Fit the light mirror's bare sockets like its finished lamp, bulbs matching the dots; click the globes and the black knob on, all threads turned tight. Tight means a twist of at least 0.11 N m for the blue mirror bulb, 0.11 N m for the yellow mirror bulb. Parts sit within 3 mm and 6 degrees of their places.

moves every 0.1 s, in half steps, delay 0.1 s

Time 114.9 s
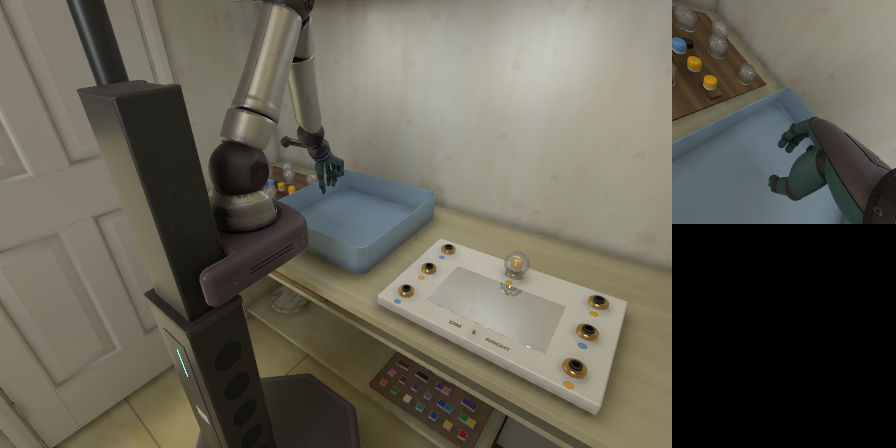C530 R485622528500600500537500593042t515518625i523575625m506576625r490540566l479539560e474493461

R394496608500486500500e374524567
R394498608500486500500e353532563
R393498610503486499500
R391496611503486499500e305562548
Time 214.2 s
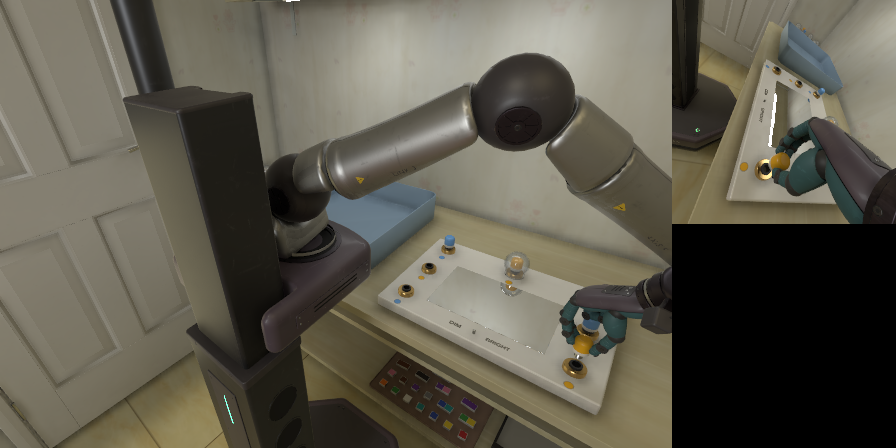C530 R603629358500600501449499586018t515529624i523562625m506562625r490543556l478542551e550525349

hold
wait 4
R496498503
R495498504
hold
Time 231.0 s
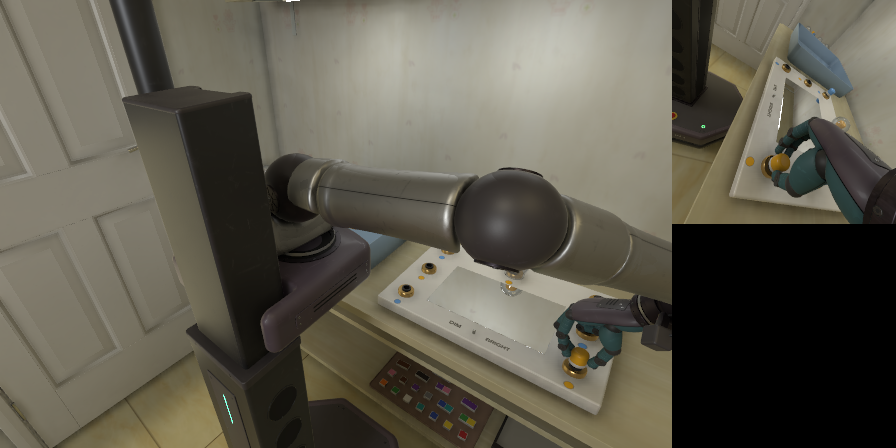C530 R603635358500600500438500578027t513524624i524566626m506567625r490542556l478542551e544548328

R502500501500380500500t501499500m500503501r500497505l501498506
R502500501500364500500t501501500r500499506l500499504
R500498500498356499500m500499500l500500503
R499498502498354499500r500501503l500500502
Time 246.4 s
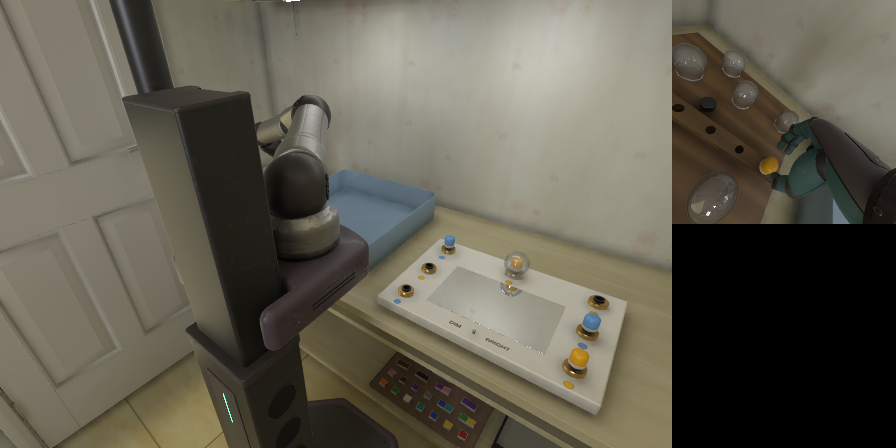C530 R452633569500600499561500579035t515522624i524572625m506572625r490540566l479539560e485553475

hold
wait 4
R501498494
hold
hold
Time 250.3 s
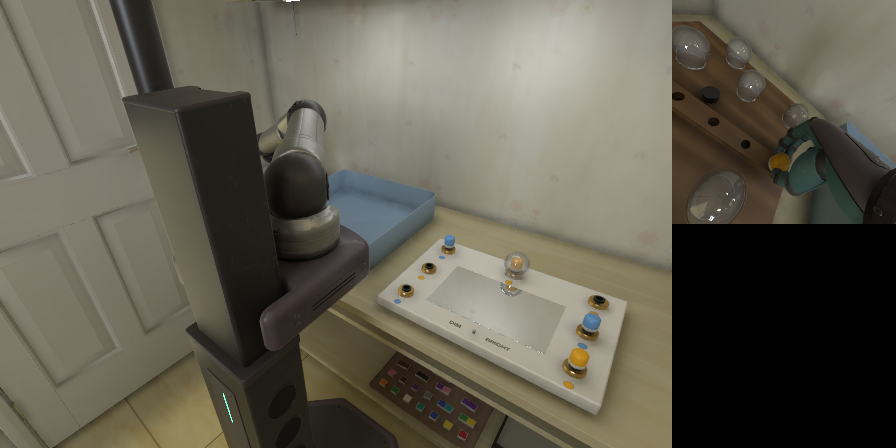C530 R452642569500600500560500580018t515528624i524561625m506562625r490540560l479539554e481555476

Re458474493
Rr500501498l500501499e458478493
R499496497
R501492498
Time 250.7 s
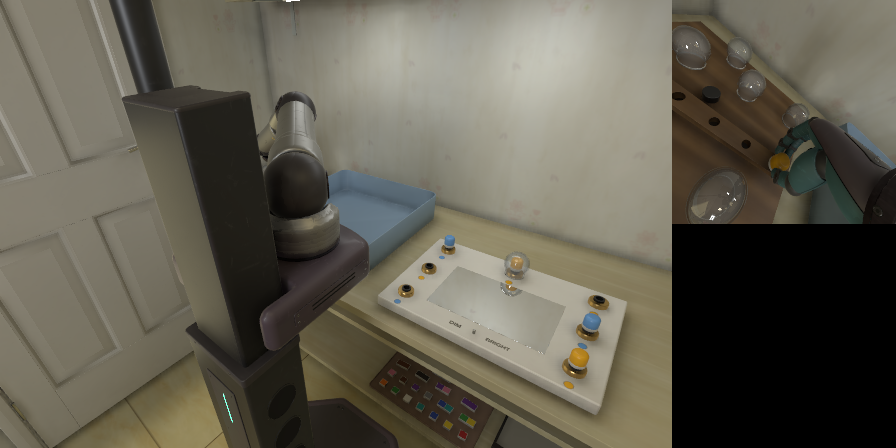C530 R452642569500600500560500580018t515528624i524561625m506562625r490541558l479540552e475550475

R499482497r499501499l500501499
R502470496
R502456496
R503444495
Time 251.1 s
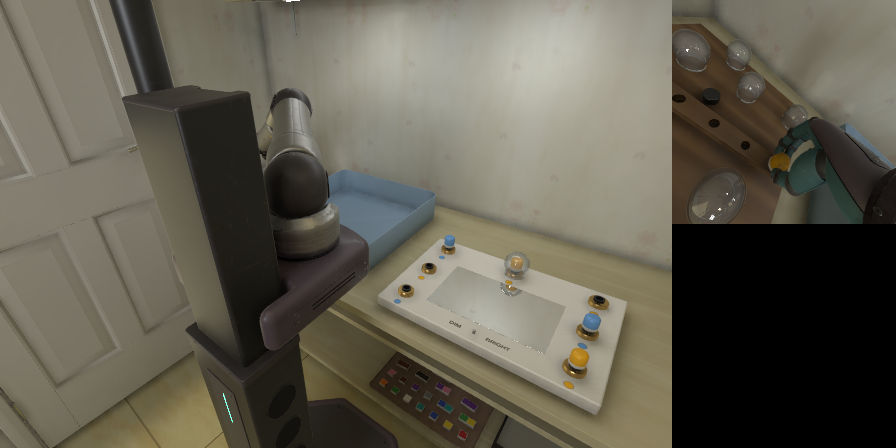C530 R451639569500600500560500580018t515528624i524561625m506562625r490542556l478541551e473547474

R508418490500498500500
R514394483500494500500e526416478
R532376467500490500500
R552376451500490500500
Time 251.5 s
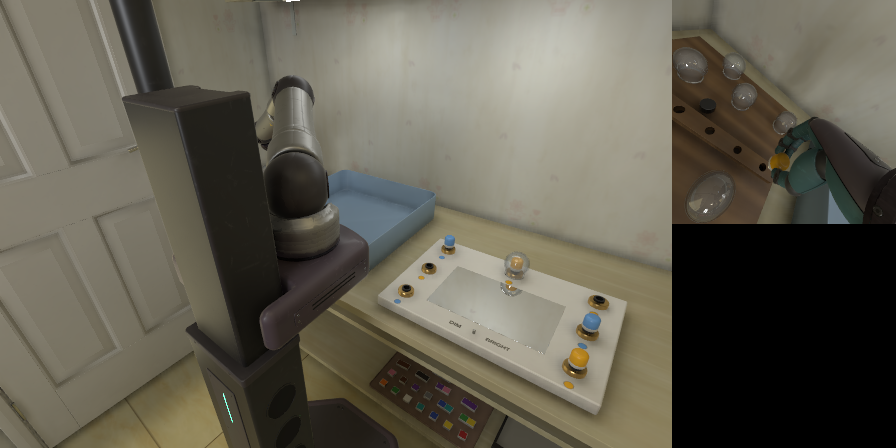C530 R453626568500600500559500581018t515528624i524561625m506562625r490542556l478541551e477534471

R573394430500488500500
R590416415500488500500t502516496m499493498r500501500
R602442403500488500500
R610464396500488500500t502514496m500493497e572400419
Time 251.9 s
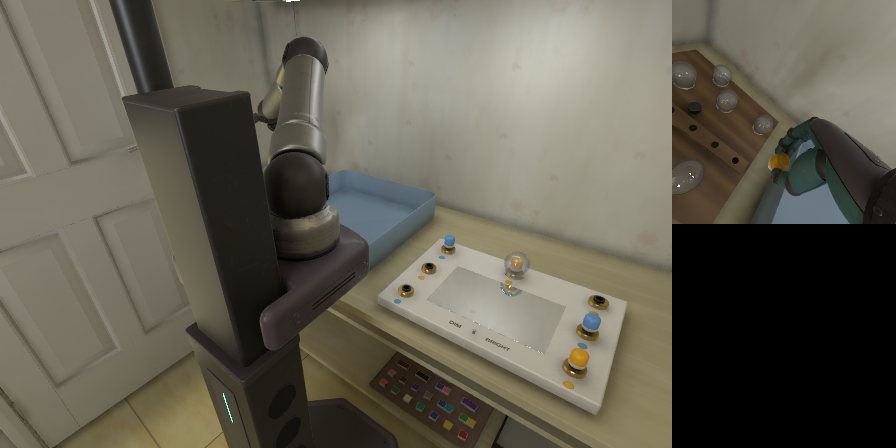C530 R462611559500600500554500584018t515528624i524561625m506562625r490542556l478541551e487519464

R612480393500488500500e563412418
R613492391498490499500e556424419
R615496390498490499500t501514496e552432419
R615498390497490501500e547440419
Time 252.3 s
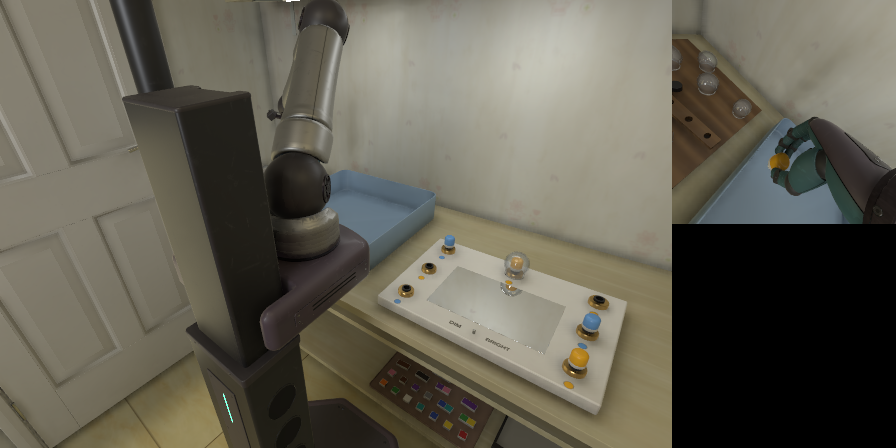C530 R480607543500600501549499587018t516528624i524561625m506562625r490543556l478541551e498503451

R615498390499488502500
R615500392499488502500
R613500391500488500500
R613500391498488499500
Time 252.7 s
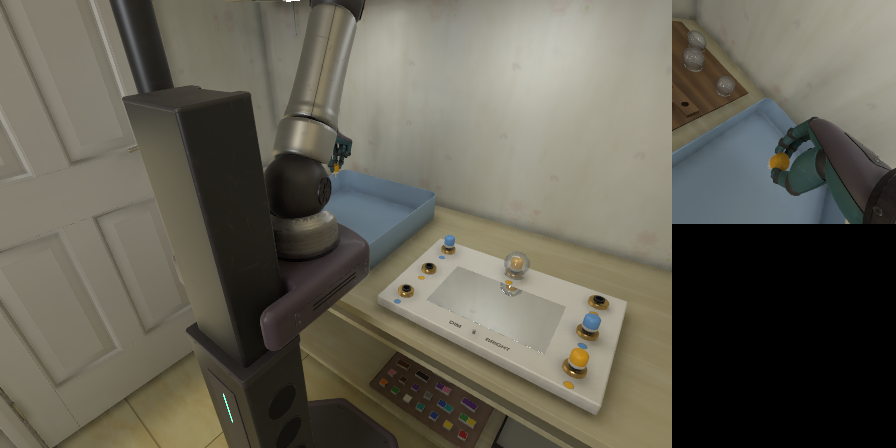C530 R498607526500600500543500590018t516528624i524561625m506562625r490543556l478541551e505494437

R613500391498488499500
R613500391500488500500
R615500392500490500500
R613500391500490500500
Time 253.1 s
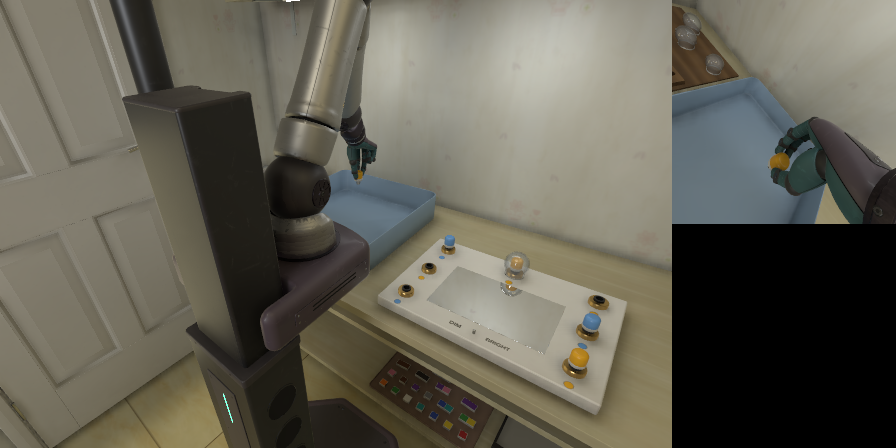C530 R516607510500600500537500593018t516528624i524561625m506562625r490543556l478541551e509488425

R614500389499490502500
R614500389499488502500
R614502389500488500500e549498424
R613500391500488500500e544500428
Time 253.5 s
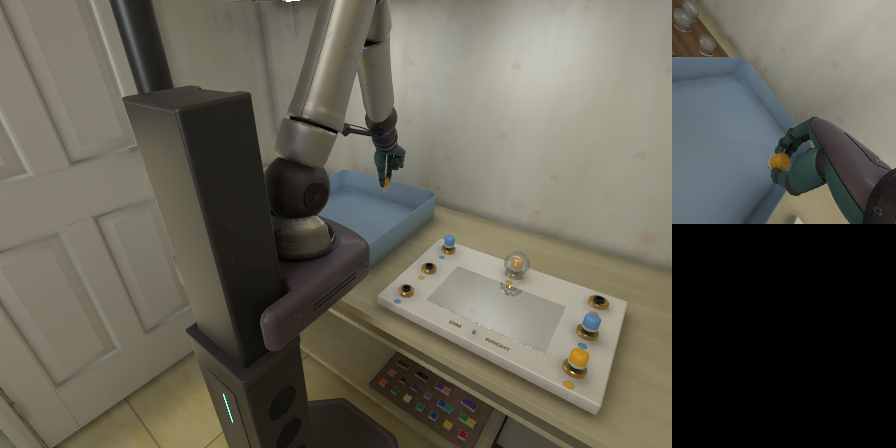C530 R537607491500600500531500595018t516528624i524561625m506562625r490543556l478541551e515485411

R613500391500488500500e538502436
R613500391498488499500e530504450
R613500391498488499500e528506458
R613500391500490500500e529510464
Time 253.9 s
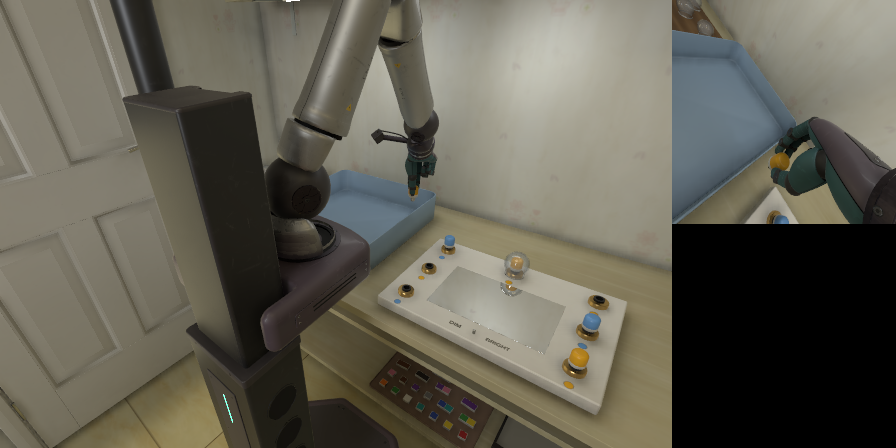C530 R553607476500600500525500597018t516528624i524561625m506562625r490543556l478541551e520485403

R615500392500490500500
R615500392500490500500
R615500392500488500500
R613498391500488500500
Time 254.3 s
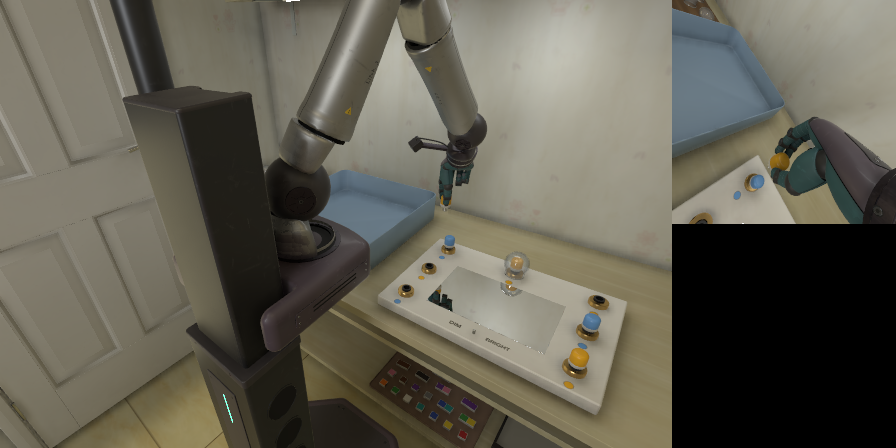C530 R574607457500600500518500598018t516528624i524561625m506562625r490543556l478541551e527488396

R613500391500488500500
R612500393498488499500
R612502393498488499500
R612502393500490500500
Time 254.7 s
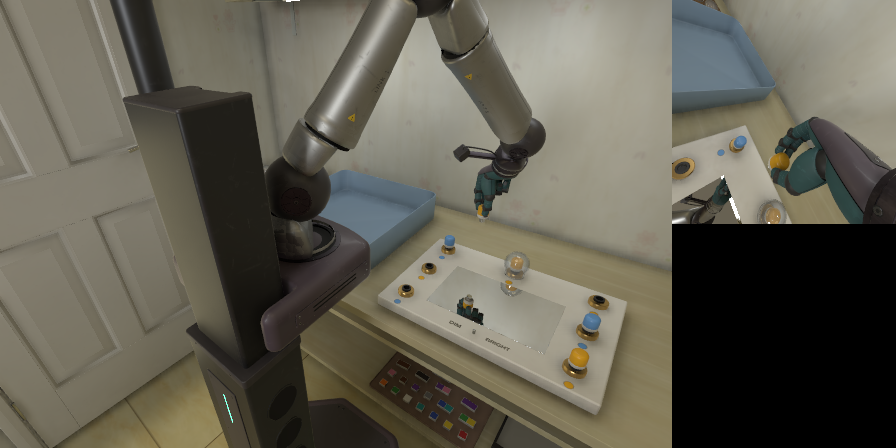C530 R592607440500600500512500599018t516528624i524561625m506562625r490543556l478541551e535493391

R609506393500490500500t501515496m499492497e563552473
R602512401500490500500t500514496
R579520423
R554526448498494499500
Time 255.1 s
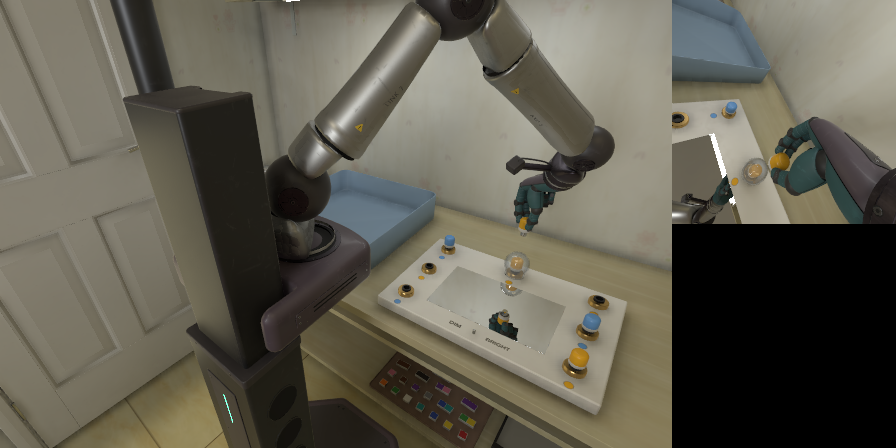C530 R607608426500600500507500600018t516528624i524561625m506562625r490543556l478541551e543500387

R528522470
R512512486
hold
hold
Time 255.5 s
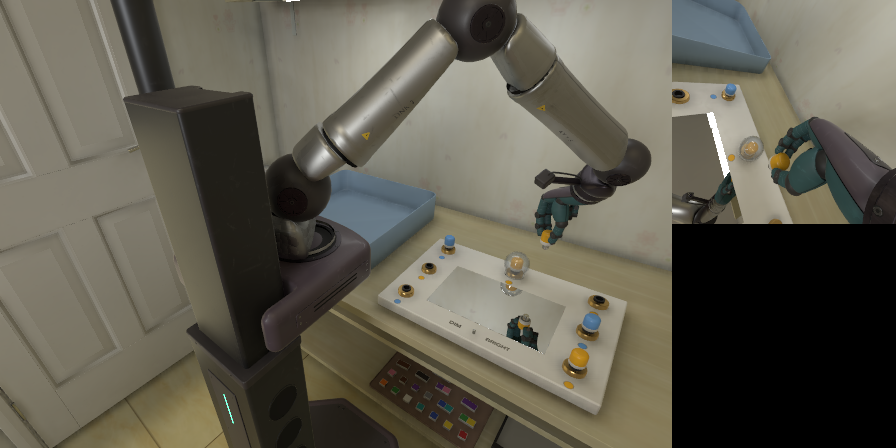C530 R615612419500600500504500600018t515528624i524561625m506562625r490543556l478541551e548505385

hold
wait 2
R495498502
R494498503
hold
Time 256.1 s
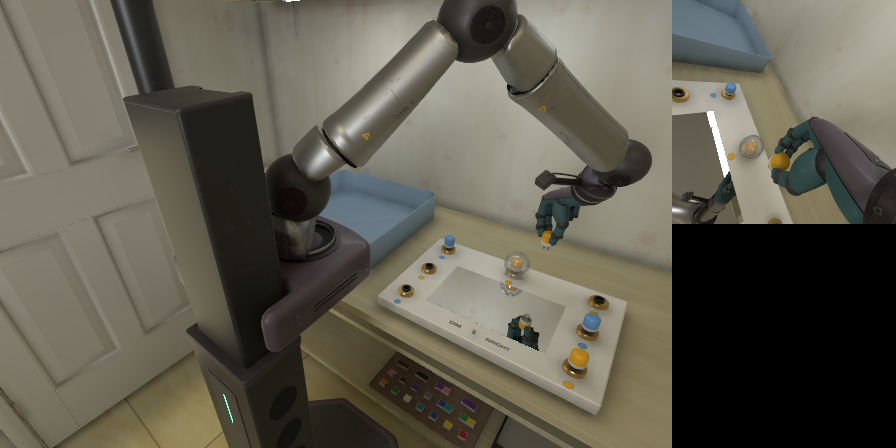C530 R614612419500600500504500600018t515528624i524561625m506562625r490543556l478541551e548505385

hold
hold
hold
B500497500
B501486500
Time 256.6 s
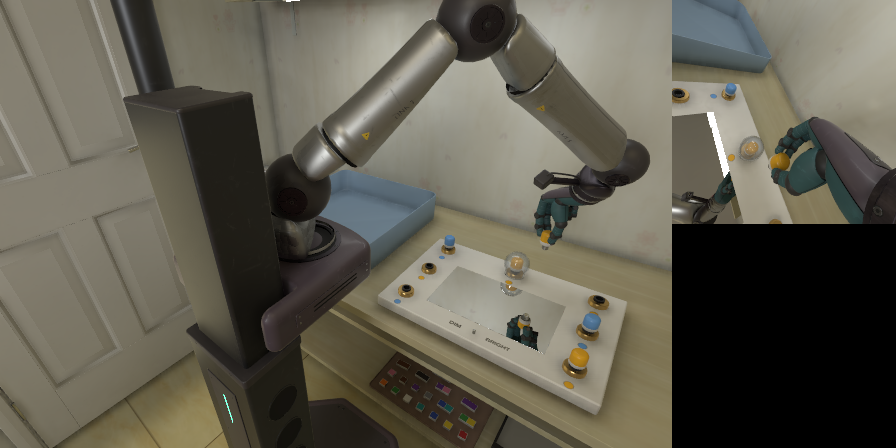C530 R614612419500600500504500600018t515528624i524561625m506562625r490543556l478541551e548505385

B502470500
R505502496502500501500 B502456499
B502449499
R500500496 B503449500
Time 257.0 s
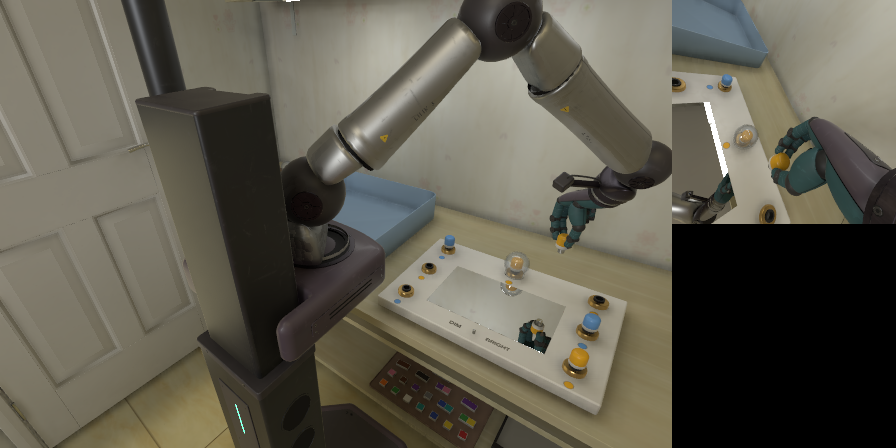C530 R623612412500600499504500600018t515528624i524561625m506562625r490543556l478541551e557505378

B503456500
B502469500
B501485500
hold
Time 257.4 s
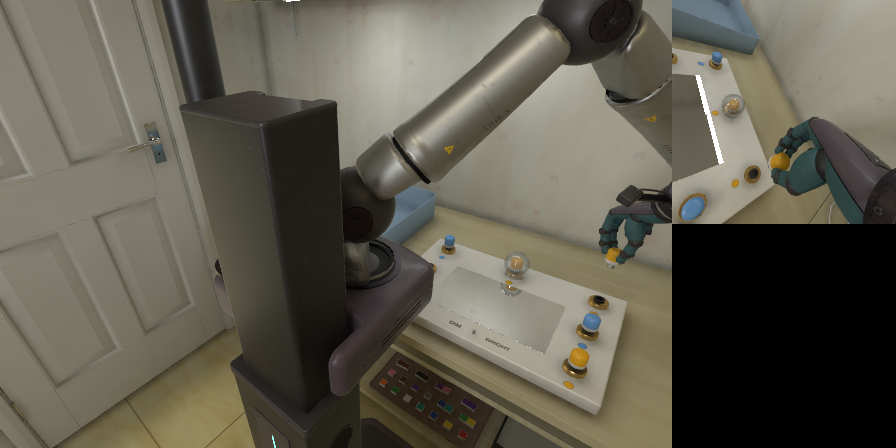C530 R639612399500600500504500600018t515528624i524561625m506562625r490543556l478541551e573505366

hold
hold
hold
hold
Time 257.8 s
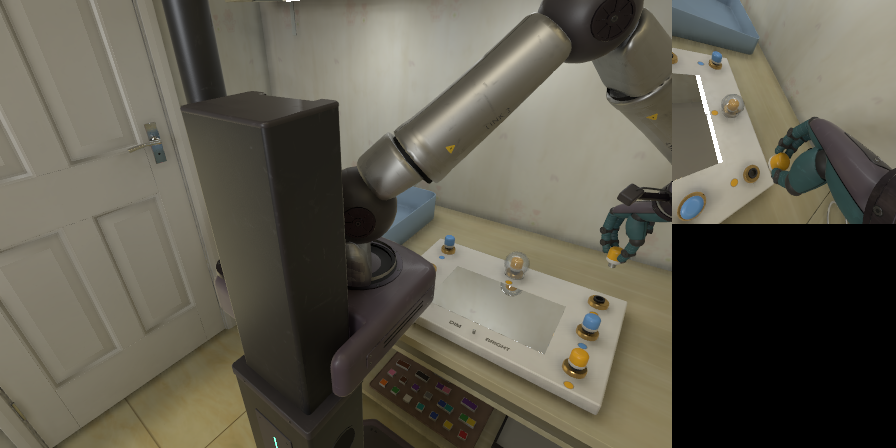C530 R639612400500600500504500600018t515528624i524561625m506562625r490543556l478541551e573505366

hold
hold
R497518501
R497540501
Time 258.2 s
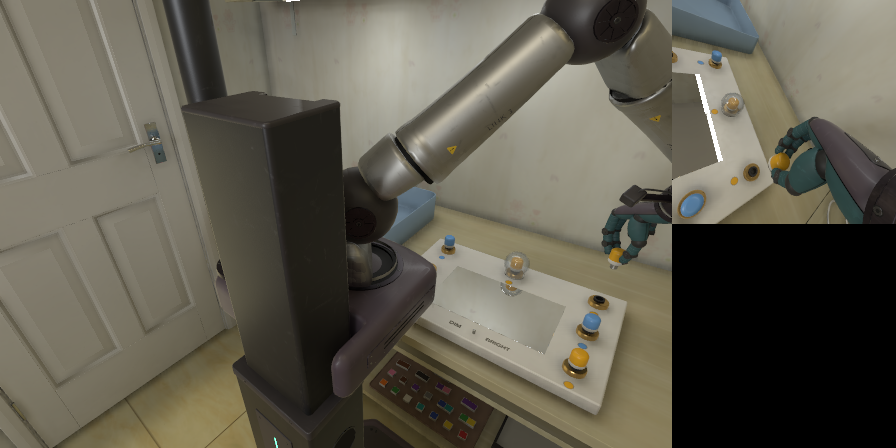C530 R639612400500600500504500600018t515528624i524561625m506562625r490543556l478541551e573505366

R495570502
R495586502
R495584502
R496570500
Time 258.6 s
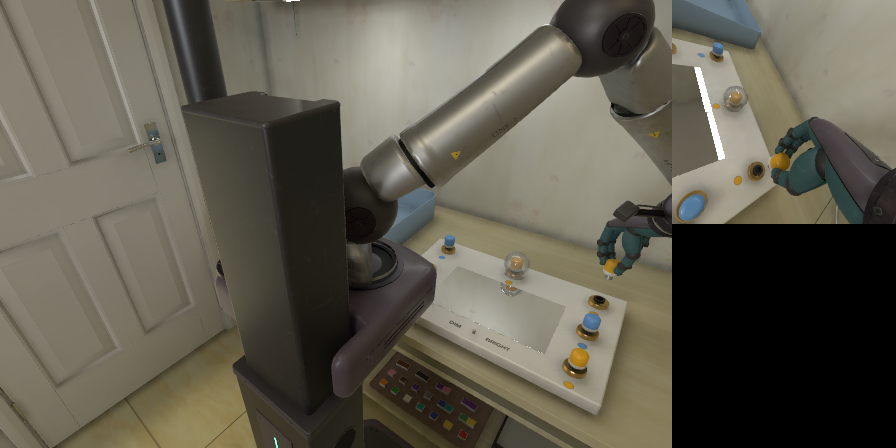C530 R639621400500600500504500600018t515528624i524561625m506562625r490543556l478541551e577510365

R498544499
R498524499
hold
hold
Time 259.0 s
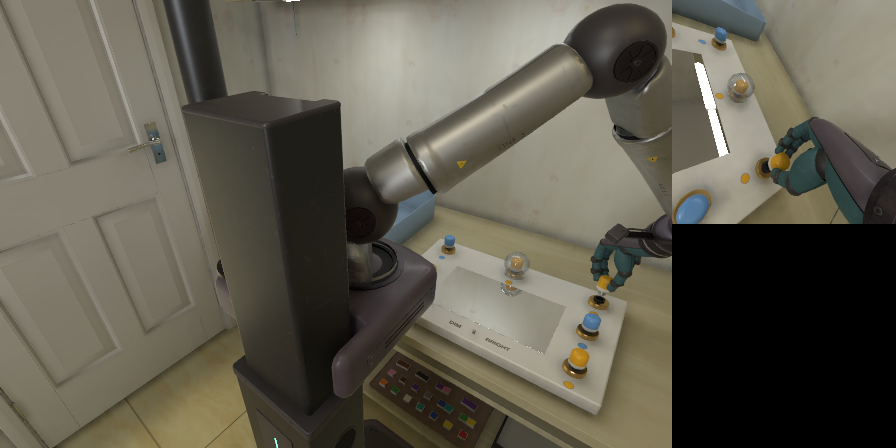C530 R639630400500600500504500600018t515528624i524561625m506562625r490543556l478541551e581515364

hold
hold
R496504500
R496510500
R496516500
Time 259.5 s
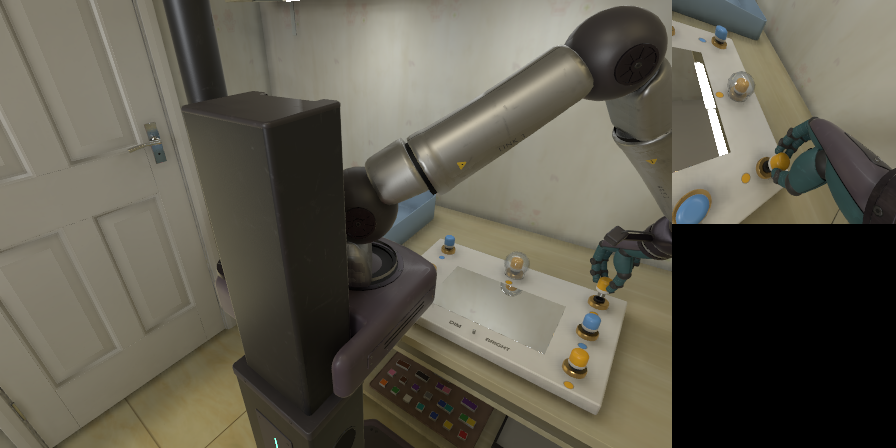C530 R639631400500600500504500600018t515528624i524561625m506562625r490543556l478541551e581516364

R497516501
R497512501
hold
R498502499
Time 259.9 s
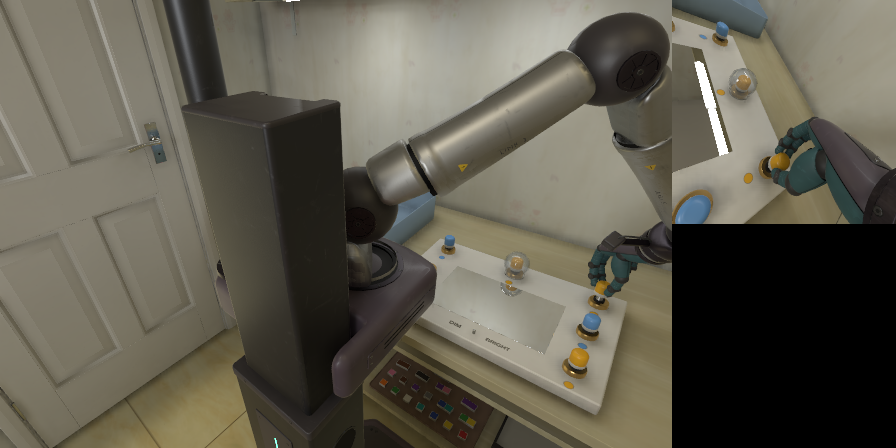C530 R639633400500600500504500600018t515528624i524561625m506562625r490543556l478541551e582517364

hold
hold
Rt502513497i498492497m500491496
hold
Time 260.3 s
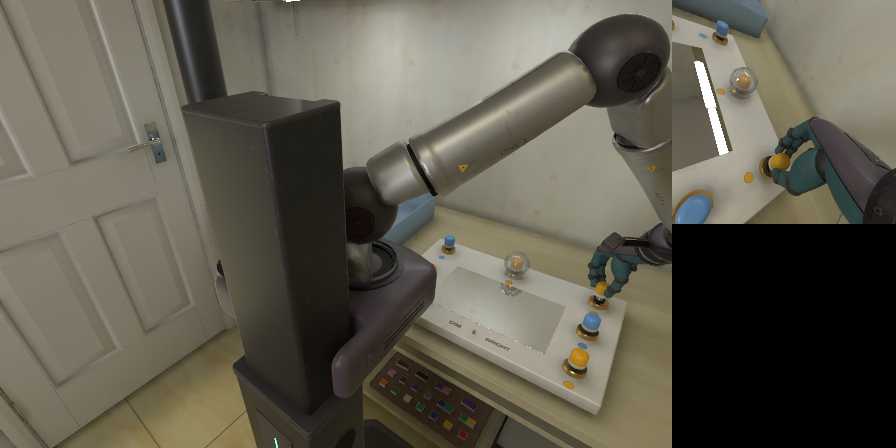C530 R639634400500600500504500600018t515528624i524561625m506562625r490543556l478541551e582518363

R497498501500502500500
R498500499500506500500t502515496
R498500499500520500500t502514496i499493498m500492496
R498500499500540500500
R500500500500570500500
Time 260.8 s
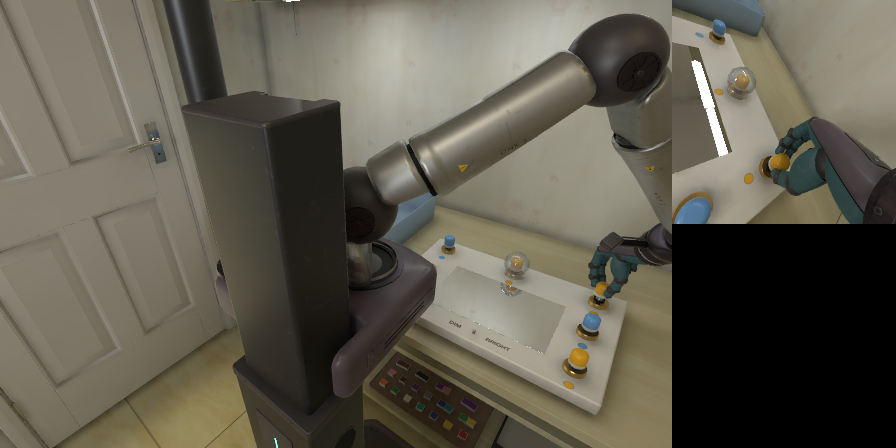C530 R639634400500600500508500600018t515528624i523561625m506561624r490543556l478541551e582517363

R499498502501602498500e467456489
R500498500498608499500t501515496i499494498m500493497
R496500498498590499500t501517496i499494498
R496500498500568500500t501519495i499493498m500493497
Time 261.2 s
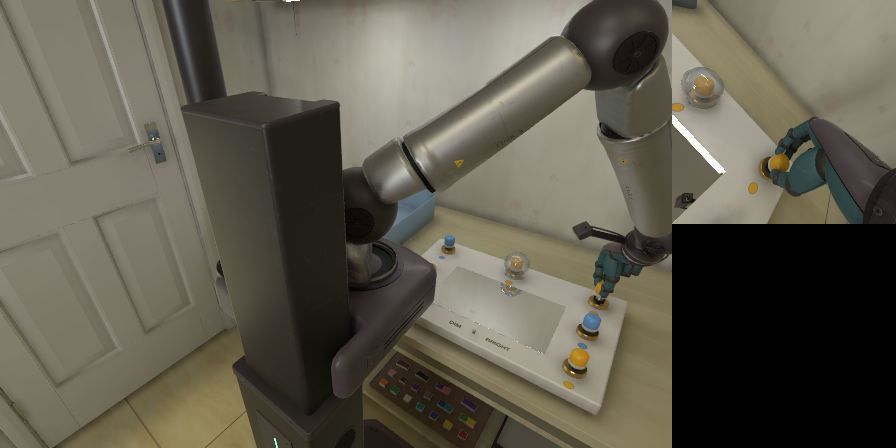C530 R639634400500600501557499582018t515527624i524560625m506560624r490543556l478541551e577510361

R496502498500552500500t502521494i498492497m500491496
R495502497499546502500t502522493
R495502497499544502500
R496500498499542502500t503521494
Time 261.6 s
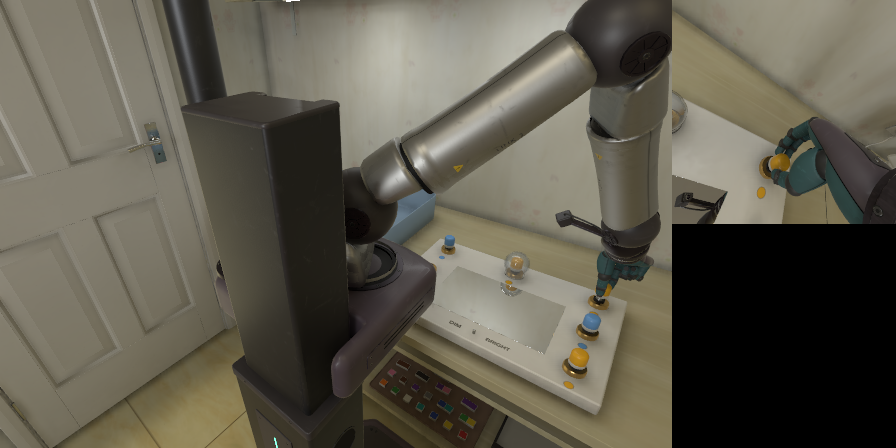C530 R639634400500600500577499564018t514528624i523560625m506561624r490543556l478541551e576511353

R499500497500560500500e507580388
R501500498501590498500t505519495i499490497m499487495
R501498498501618498500e532562488
R501498498501636498500
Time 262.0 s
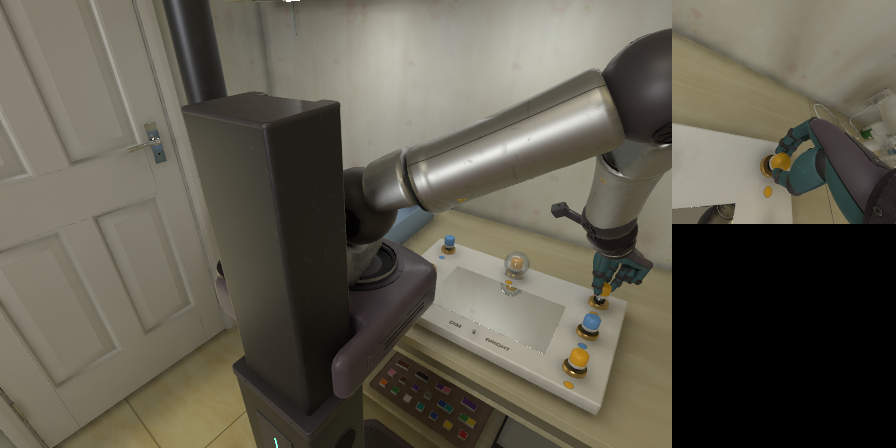C530 R639634400499600499593501536018t514529624i523561625m507563624r490543556l478541551e577521336

R499500497499644497500e550540575
R498500499499648497500
R496500498499648497500e549546598
R496500498498648499500t503521493m500489495
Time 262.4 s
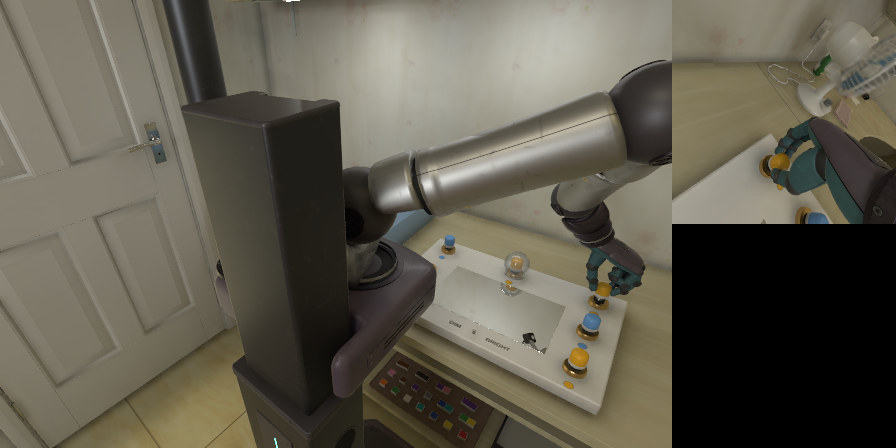C530 R640634400499600501593501462018t515528625i524560625m506561624r490543556l478541551e584528344

R496500498498648499500
R496500500497648501500e536570584
R496500500497648501500
R496500500499648502500
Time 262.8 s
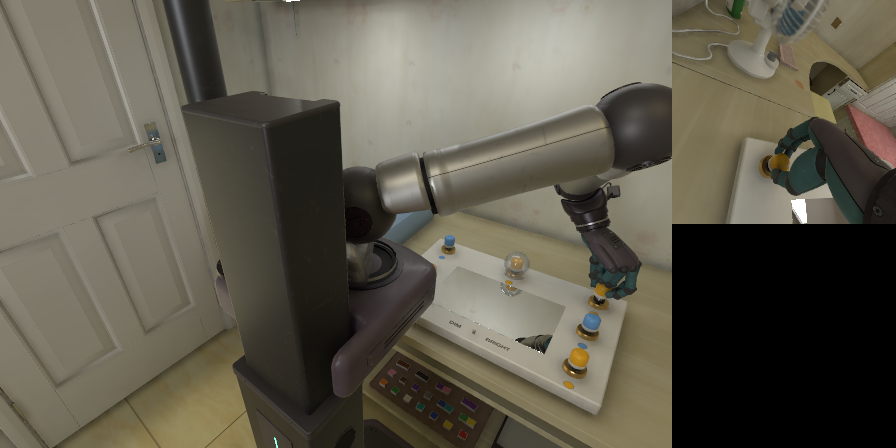C530 R640634399500600501536501407018t515528625i524560625m507561624r490543556l478541551e590537358

R496500500500648500500
R497500501500648500500
R497500501500648500500
R497500501499648502500
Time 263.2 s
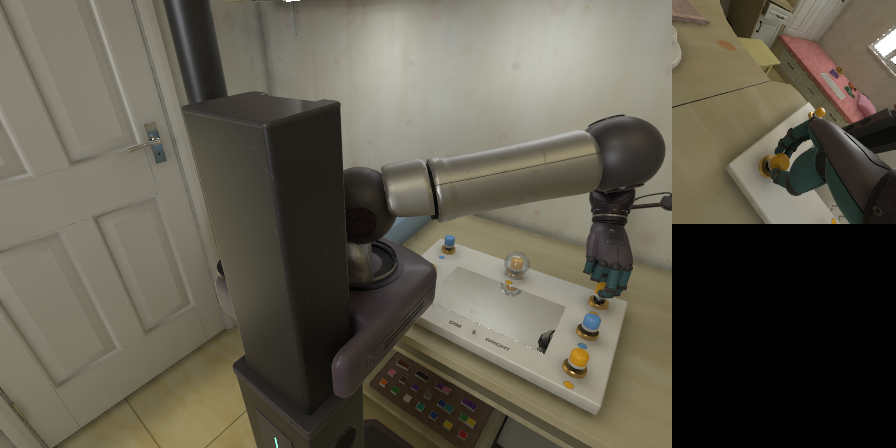C530 R639634399501600501456501410018t515528625i524560625m507561624r490543556l478541551e594548366

R497500501499622502500
R497500501499580502500
hold
Rt504518495i498493497m499490496
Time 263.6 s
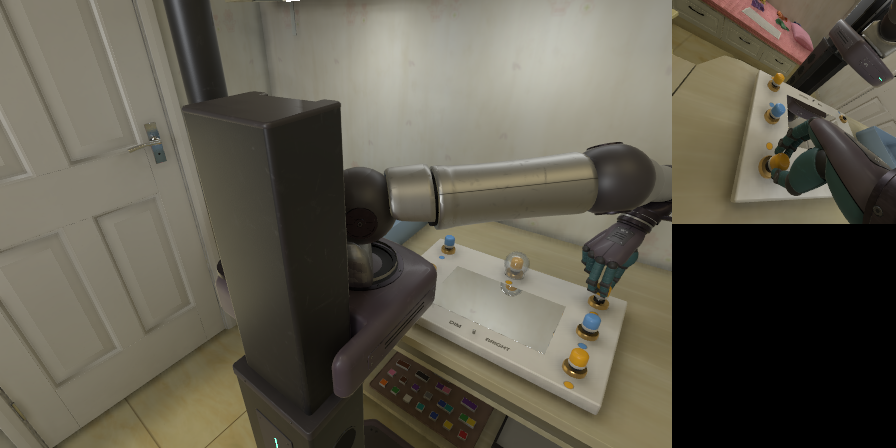C530 R639634399500600500409500459018t515528624i524560625m507562624r490543556l478541551e595556366

R498500499501504498500t503514496i498494498m499492497r500501499
hold
Rt502515496
Rt502514496
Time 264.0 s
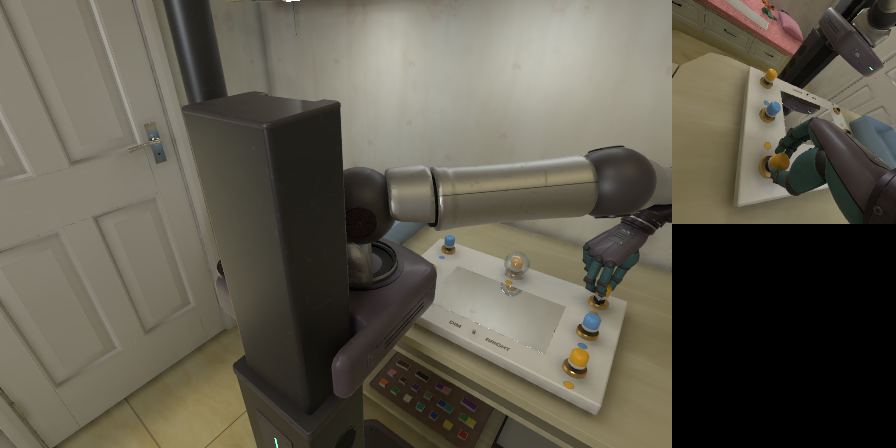C530 R639634399500600500406500465018t516528624i523561625m506561624r490543556l478541551e595557365

Rt501507498i500497499m500496498
R499498502500498500500t500499500i500499500m500499500
R499496502500492500500t500498500i500502500m500502500
R499496502500482500500t500496500i500504500m500504500
R499498502500454500500t500495500i500508500m500507500r500499502l500499501
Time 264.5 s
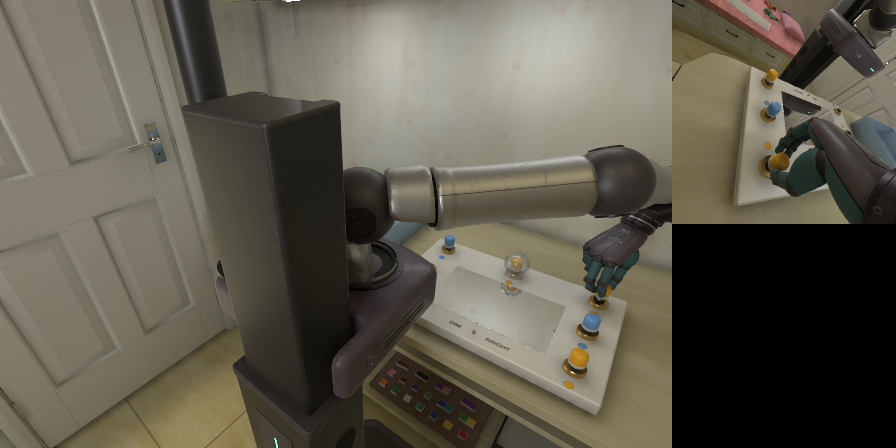C530 R639634400500600500408500461024t516525624i524564625m506564625r490543556l478541551e595557366

R497498501500418500500t499497500i500508500m500507500r500496504l501497503
R497498501500388500500t499500500i500505500m500504501r500499505l501498505
R497496501500370500500i500501500r500499503
R498496499498362499500r500501504l500500502e489438483
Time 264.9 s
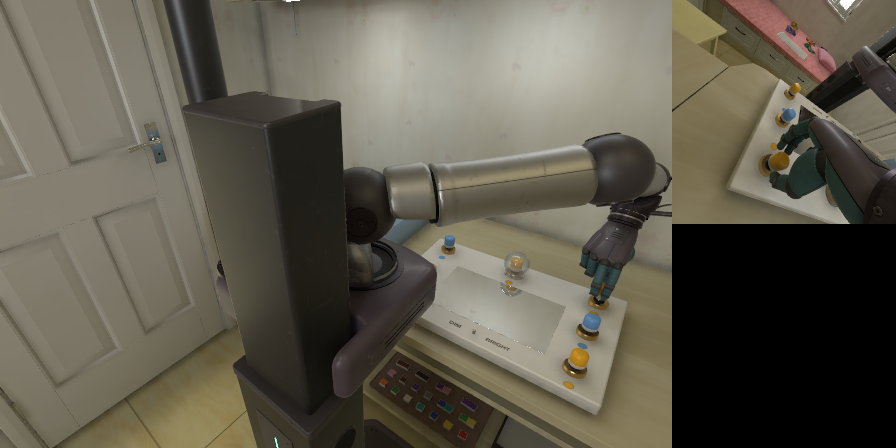C530 R639634400500600501432500426033t515523624i524571625m507570625r490541560l479539555e595553367

R498496499498358499500r500500504l500500502
R498498499498358499500
R496498500498358499500r500500502l501500502
R495498502500358500500r500500502e474436435
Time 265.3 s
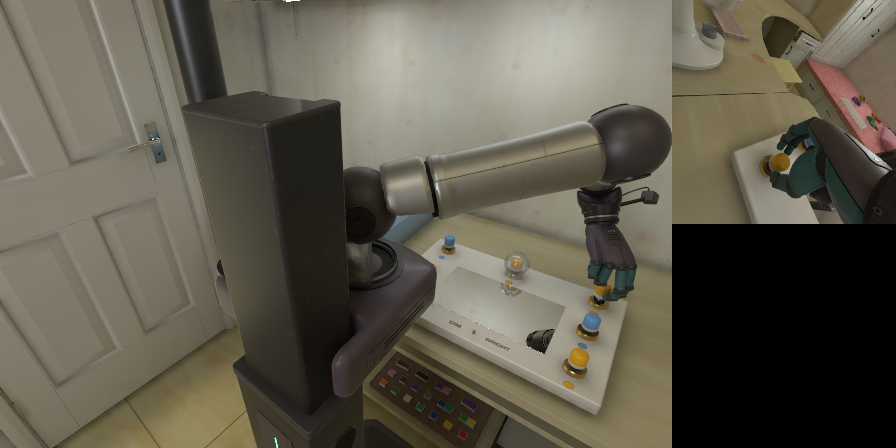C530 R640634400501600500513500401032t515523624i524570625m507570626r490541564l479539558e592540361

R495498502499358502500r500499501l500500502
R496498500499358502500r500499501
R495498502498358499500e459450409
R493498501500358500500
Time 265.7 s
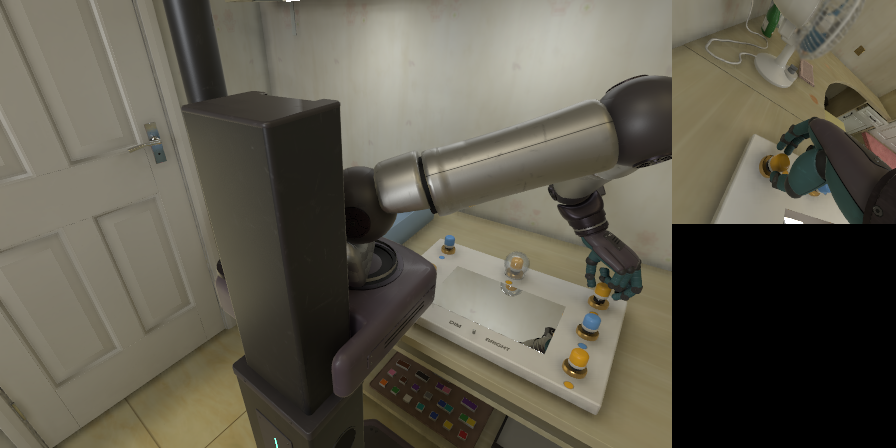C530 R640634400500600500573500432032t515523624i524570625m507570626r490540566l478539559e588533353

R493498501500358500500
R494498499500358500500e449474406
R494498499501360498500
R496498498503378499500
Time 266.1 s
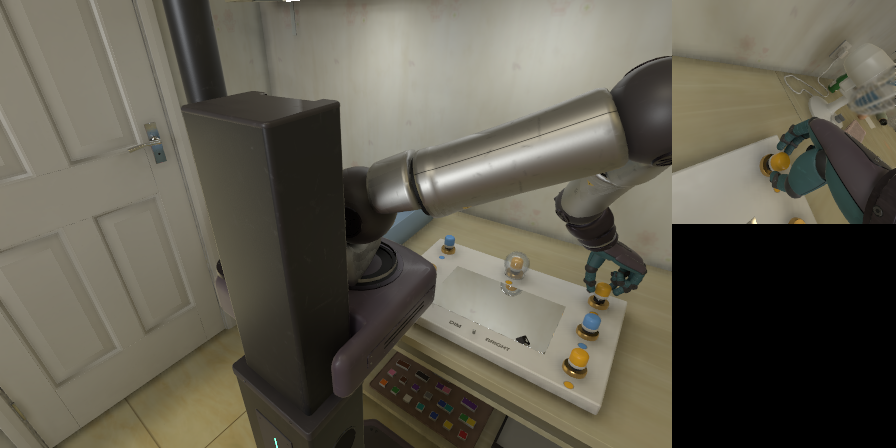C530 R639635400499600499600501504032t515523624i524570625m507570626r490540566l478539560e581526338

R499494497504412497500
R503494499504444497500
R502494501504464497500e494468531
R497504501502472501500e502456572
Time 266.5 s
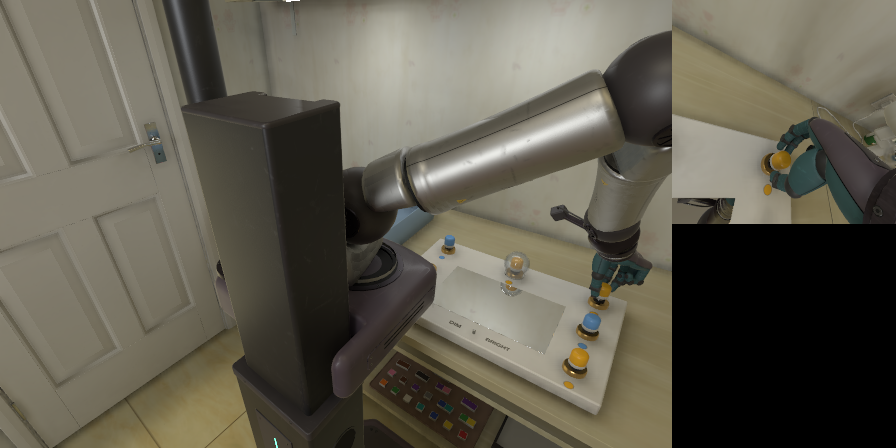C530 R639635400500600500585501552032t515523624i524570625m507570626r490540566l478539560e576519337

R497504501500474500500e501436631
R503494499501476498500e497436649
R507486499500476496500
R505486498501478498500
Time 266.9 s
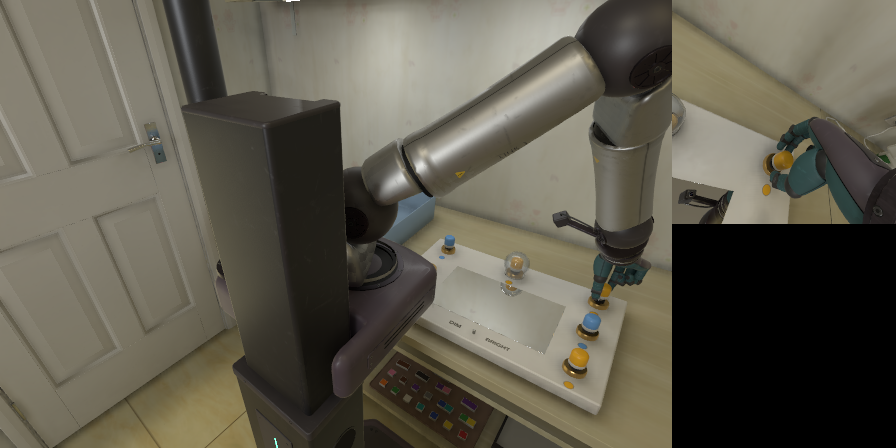C530 R639635400500600500577500564032t515523624i524570625m506570626r490540566l478539560e576510356

R499492497500476500500
R498496499500476500500
R498498499500474500500
R497500501500446500500
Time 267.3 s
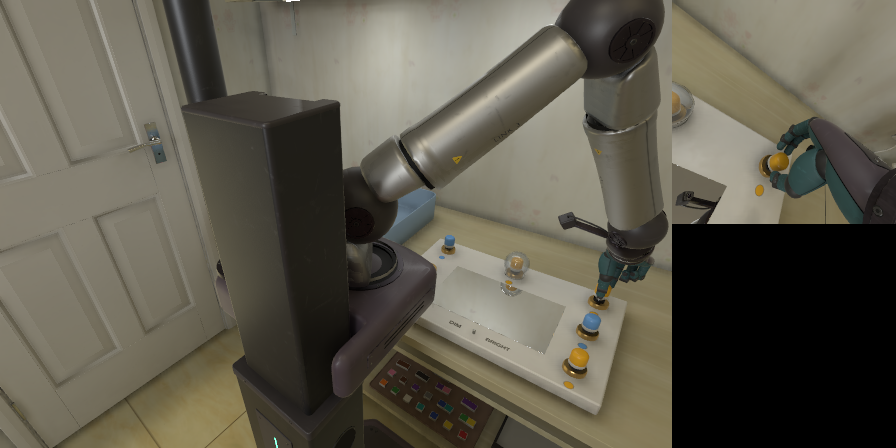C530 R639634400500600500569500572032t515523624i524570625m506570626r490540566l478539560e576509362

R499500502500412500500
R496500498500382500500
R495500497499366502500
R495500493499360502500
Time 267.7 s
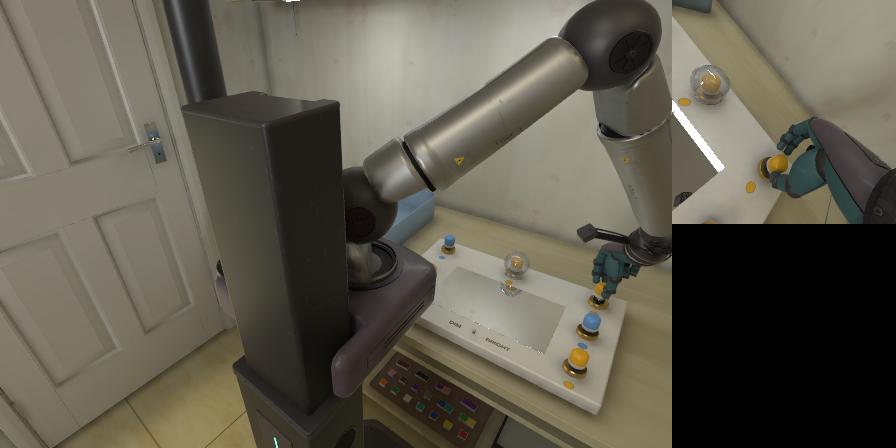C530 R640634401501600501528499596032t515523625i524570625m506570626r490540566l478539560e579513365

R495500493497358501500
R494500494497358501500
R496498495499358502500e538592551
R496498498499358502500
